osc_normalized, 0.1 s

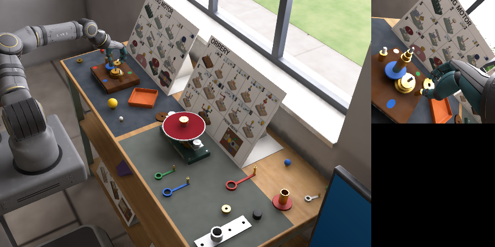R 487 361 118, 0 -1 -100, 100 4 0, 24, tips 13 18 104, 20 55 105, 6 55 105. Base. Camera -1 -1002 1043, 38 64 -66, 86 -51 0

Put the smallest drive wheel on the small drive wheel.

[0.003, 0.030, -0.029, 0.000, 0.000, 0.000, 0.76, 0.000, 0.000, 0.000, 0.000, 0.000, 0.000, 0.000, 0.000, 0.000, 0.000, 0.000, 0.000]
